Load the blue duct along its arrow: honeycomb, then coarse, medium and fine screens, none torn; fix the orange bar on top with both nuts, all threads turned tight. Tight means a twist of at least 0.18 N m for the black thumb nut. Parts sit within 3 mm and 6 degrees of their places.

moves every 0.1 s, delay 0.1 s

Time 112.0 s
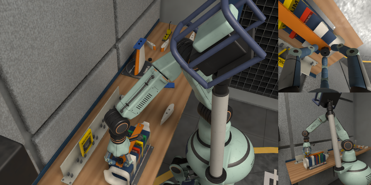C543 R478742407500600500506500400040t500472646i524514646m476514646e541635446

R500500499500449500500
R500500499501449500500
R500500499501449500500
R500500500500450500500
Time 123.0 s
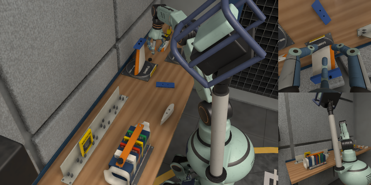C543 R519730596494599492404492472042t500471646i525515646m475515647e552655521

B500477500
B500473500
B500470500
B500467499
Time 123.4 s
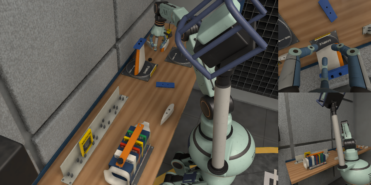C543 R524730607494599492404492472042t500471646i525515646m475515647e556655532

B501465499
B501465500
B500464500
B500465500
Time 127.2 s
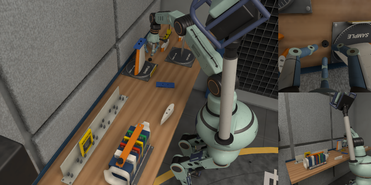C543 R516769642491599488421485441042t500471646i525515646m475515647e558678577

R497520496
R498518497
R499514498
R499511499
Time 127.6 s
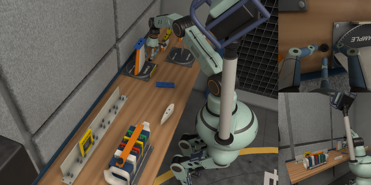C543 R515777641491599488421485441042t500471646i525515646m475515647e556681578

R499509499
hold
R500501500
Rt500499500
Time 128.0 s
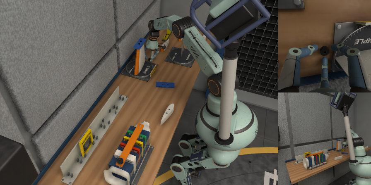C543 R514780641491599488421485441042t500471646i525515646m475515647e556682578

R500501500
Rt500505500i495497500m505497500
R499502499503500499500t500511501i490494500m510494500
R499502499505500499500
R499501499504500499500t500504499i494496498m506496498
R500499500t500510495i486492493m515491493
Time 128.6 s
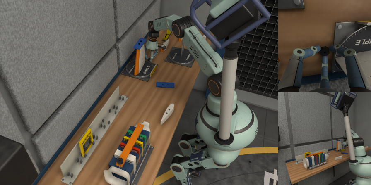C543 R514780641492599493420489441025t500480647i518510647m482511647e555680577

R501492501t500517491i478488487m522487486
R504483502500499500500t500518490i477488486m523487485
R513474498500494500500t500517491
R522469494500489500500m523487486
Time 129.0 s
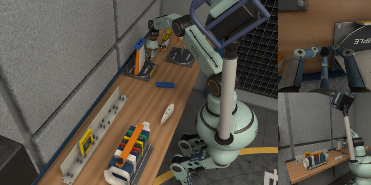C543 R516775641492599493421490439021t500482645i516509645m484509646e557675575

R529465489500486501500t500516492
R531466484500483500500
R525468477500482500500
R516472470500481500500
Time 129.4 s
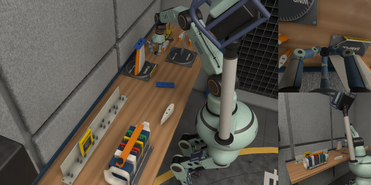C543 R528761635493599492437490423021t500482645i516509645m484509646e564659567

R506478462500481499500
R497481455500481499500
R491483450499481499500
R489484449499482500500
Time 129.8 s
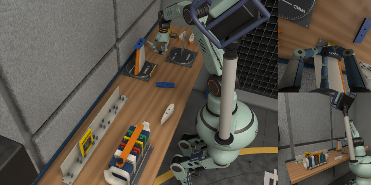C543 R530751618496600491462490408021t500482645i516509645m484509646e566646553

R489484448500481500500
R489484449500481500500
R488484448499481500500
R488485449499482500500
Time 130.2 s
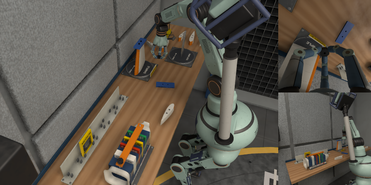C543 R526744595498600491489491401021t500482645i516509645m484509646e568637537

R489485448499482500500
R489485448500481500500
R488487448500481500500
R488488447499481500500
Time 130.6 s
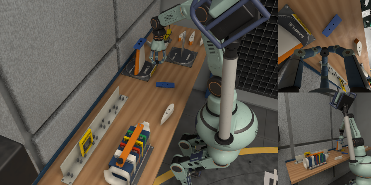C543 R522738572501600491517491402021t500482645i516509645m484509646e574631524

R488489447499481500500
R488491447499482500500
R487493447499482500500
R487494447499481500500
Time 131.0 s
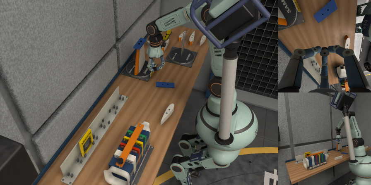C543 R518734549504600492544491411021t500482645i516509645m484509646e579627515

R487495446499481500500
R487497446500482500500
R487498445500482500500
R487499446499481500500
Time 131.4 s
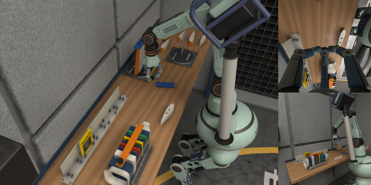C543 R513732525506600495568492427021t500482645i516509645m484509646e582627512

R486500446499481500500
R486500445499482500500i478490487m523486485
R487500446499482500500
R487500446499482500500
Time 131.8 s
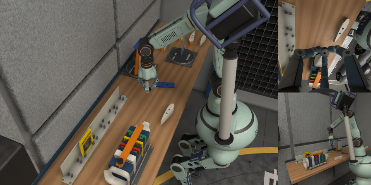C543 R509732505508600497584492446021t500482645i516509645m484509646e579627511

R486500446499482501500
R486500446499482501500
R487500445499481500500
R487501447499482500500
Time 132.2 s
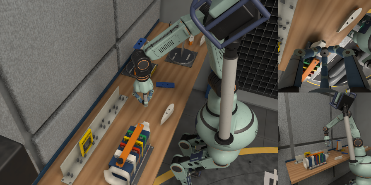C543 R504731481508600499596492471021t500482645i516509645m483509646e571629506

R488505451499484500500
R490509458499486500500
R493512475499491500500
R497513490
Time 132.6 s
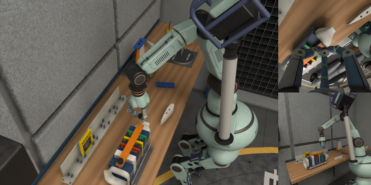C543 R499734459508600501600492498021t500482645i516509645m483509646e560634496

R499508498
hold
R500501500
hold
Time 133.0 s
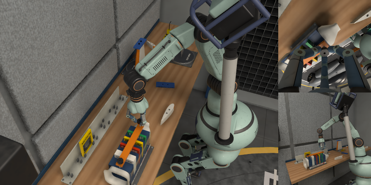C543 R498737457508600500600492499021t500482645i516509645m483509646e559635496

R500500500
hold
R500501500
R500503500
R501505500
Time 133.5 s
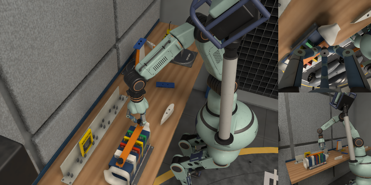C543 R498737457508600500600492499021t500482645i516509645m483509646e559635495

R501506500
R500506500
R499505500
R500505500
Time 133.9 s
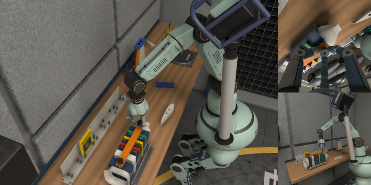C543 R498740457508600500600492499021t500482645i516509645m483509646e558636495

R500506500
R500505500i479488488m524487485
R500502500
hold
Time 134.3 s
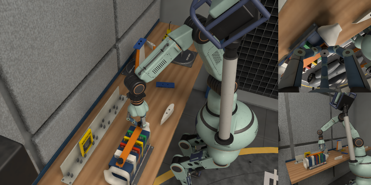C543 R499742457508600500600492499021t500482645i515509645m483509646e558636495

hold
Rt500508497i489494495m513493494
Rt500501500i499500500m501500500
Rt500498500i502501500m498501500
Rt500496500i503502500m497502500
Rt500493500i507504500m494504500
Rt500493500i507504500m494504500
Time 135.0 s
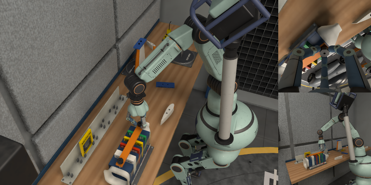C543 R499742457508600500600492499030t500477646i519511646m479511646e558636495

Rm496503500
Rt500498500m499501500
R500500500500499501500i501500501
R501500499500499504500t500500501i500500501
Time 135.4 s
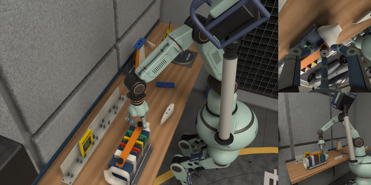C543 R499742457508600500600492499040t500472646i524514646m476514646e558636495

R501499499500500506500
R501499499500500505500
R501500500500500504500
R500500500
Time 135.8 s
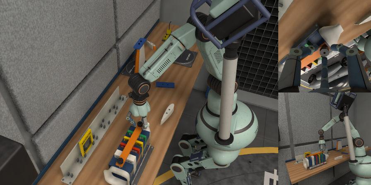C543 R499741457500600500600500500040t500472647i524514647m476514646e561634496

hold
hold
Rt500506500i494497500m505497500
R500501500500501500500i491495500m509495500
R501501500500502500500t500506500i495497500
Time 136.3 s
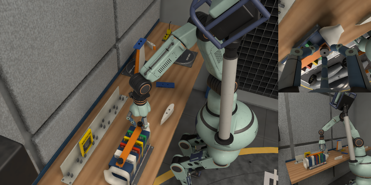C543 R499742457500600500600500499031t500477647i520512647m480512647e561634496

R501500500500503500500t500506500i495497500m504498500
R500500500500508500500t500504498i495497497m504498498
R500500500500516500500t500513493i482490490m516491490
R500500500500532500500t500519489i474486483m524486483
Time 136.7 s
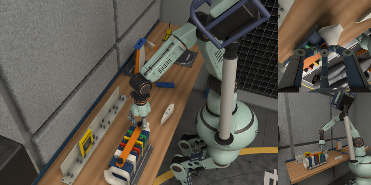C543 R499742457500600500599501486022t500480646i517509646m484510646e561634496

R500499500500547500500t500519490
R499499500500553500500t500522488i471485479m528483480
R499499500500554500500t500525485i467483474m532481475
R499499500500555500500t500528482i464481470m535479471
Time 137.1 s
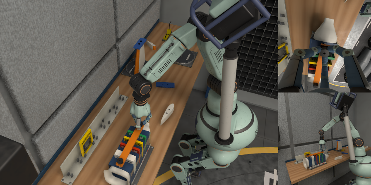C543 R499742457499600500562501422020t500482645i516508646m484510645e561634496

R499499500499555500500t500529481i462481468m536478468
R500498501499554500500
R500498501500554500500
R500499501500554500500
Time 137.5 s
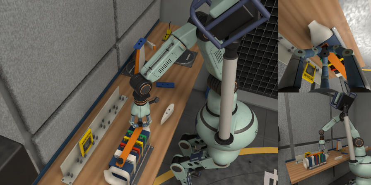C543 R499742457499600500485500401020t500483645i516508646m485510645e561634496

R500498501500554500500
R500498501500554500500
R500498501500555500500t500528482i461482467m535476468
R500498501500555500500
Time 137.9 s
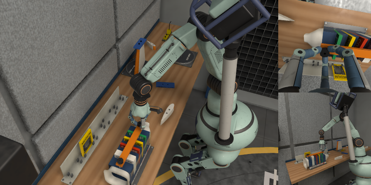C543 R499742457499600500424499435020t500483645i516508646m485510645e561634496

R500498501500555500500
R500498502500555500500
R501498502500554500500
R501498502500554500500i461483467
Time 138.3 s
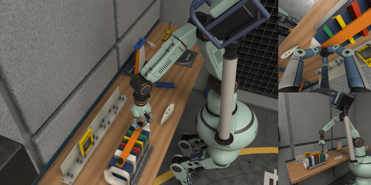C543 R499742457499600501403499522020t500483645i516508646m485510645e561634496

R501498501500554500500
R501498501500554500500
R501499501499555500500
R502498501499554500500
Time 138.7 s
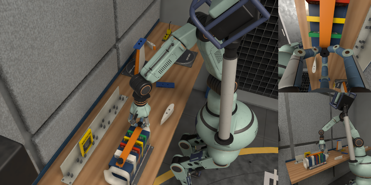C543 R499742457499600500450499587020t500483645i516508645m484510645e561634496

R502498501500555499500
R502499501500555499500
R502498501500554500500
R502498500500554500500
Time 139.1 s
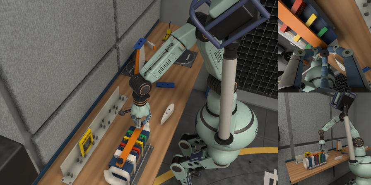C543 R499742457499600500530500595020t500482645i516508645m484509645e561634496

R502499500500550500500i461484467
R502498500500532500500
R502498500500511500500
hold
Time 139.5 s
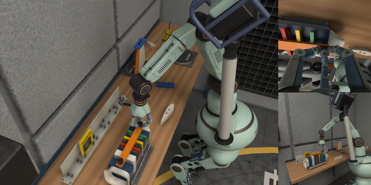C543 R499742457499600500571500571020t500482645i515509645m484509645e561634496

R502498499500500500500
hold
hold
R501500500500500500500
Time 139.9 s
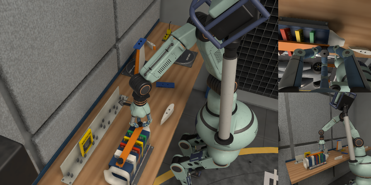C543 R499742457499600500571500570020t500482645i515509645m484509645e561634496

hold
hold
hold
R500500500500500500500
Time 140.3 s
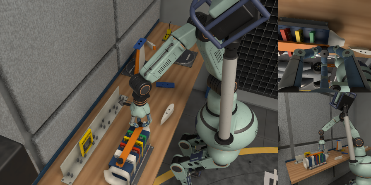C543 R498742457499600500572500570020t500483645i514509645m483509645e561634496

hold
hold
Rt500528483i464482469m538480468
Rt500526484i466482471m537481470
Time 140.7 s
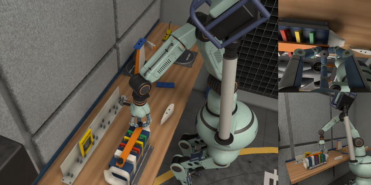C543 R498742457499600500572500569020t500483645i513510645m482508645e561634496

R502499499500498500500t500513494i481491489m520490489
R502498499500496500500t500499500i500500501m500499500
R502497498500494500500t500498500i502501500m498501500
R502497498500494500500t500497499i503502499m497502500
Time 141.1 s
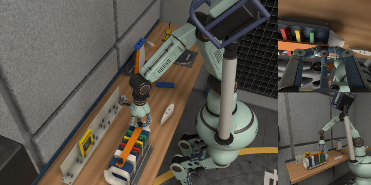C543 R498742457500600500569500573025t500480646i516511646m481509646e561634496

R502498499500482500500t500494500i506503499m495504500
R501499500500464500500t500492501i507503500
R500499500500452500500t500494502m497503501
R500499500500449500500t500498501i504501501
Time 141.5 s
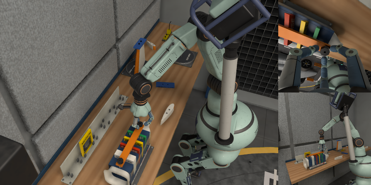C543 R499741457500600500528500596038t500472646i523514646m476512646e561634496

R500500501500449500500m500501500
R500500501500449500500m500501500
R500500500500449500500i500499500
R500500500500449500500
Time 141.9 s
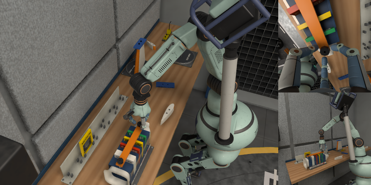C543 R499741457500600500453499588040t500472647i524514646m476514646e562634496

R500500500500448500500
R500500501500449500500
R500500501500449500500
R500500500500449500500
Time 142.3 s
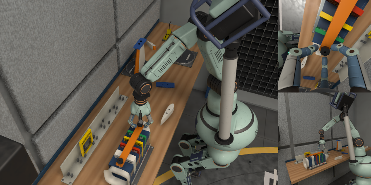C543 R499741457499600500405499530040t500472647i524514646m476514646e562634496

R500500500500448500500
R499500500500449500500
R499500500500449500500
R500500500500449500500
